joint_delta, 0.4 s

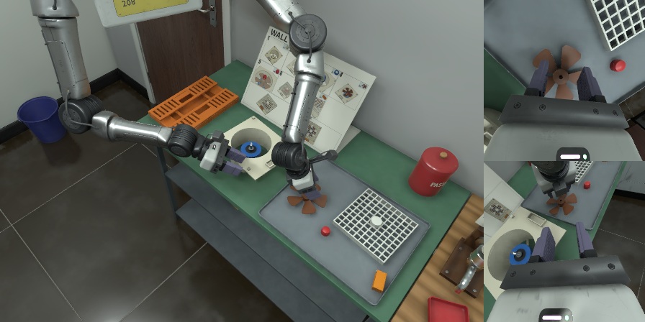R joints 20 12 -52 90 -148 26 -9, 498 88 145, 54 75 -37, 81 -58 0, 38. L joints 68 23 -114 59 55 -66 -55, 613 285 65, 21 47 -86, 91 -40 0, 51. Torso joints 557. Base. Camera 1097 -169 958, -58 26 -77, 40 91 0

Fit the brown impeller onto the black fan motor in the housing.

L467475504439495529486487
